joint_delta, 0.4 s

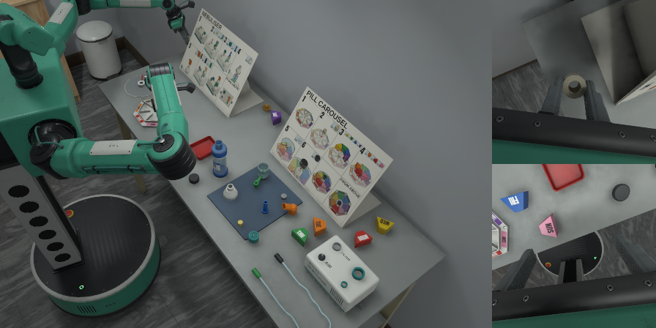R joints 113 39 -99 124 -72 85 -97, 436 -122 203, 0 1 -100, 0 -100 -1, 110. L joints 98 64 -104 78 98 -64 -8, 693 514 99, 32 -12 -94, -35 -94 0, 28. Torso joints 552. Base. Camera 263 -1215 1239, 26 60 -76, 92 -39 1

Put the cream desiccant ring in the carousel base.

R497500497500495497500500 L506618516734488474436491 T504 B500500500
